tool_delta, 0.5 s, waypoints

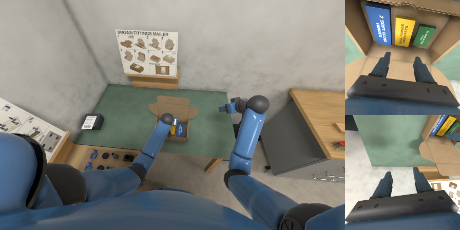R 302 582 456, -17 81 56, -96 -2 -27, 53. L -10 797 496, 8 88 47, -98 -1 18, 59. Base. Head 8 55. Camera 916, 0 82 57, 100 0 0

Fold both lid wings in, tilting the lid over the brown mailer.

R490551591456499443498 L449564428522527559491 B500500500 E500500
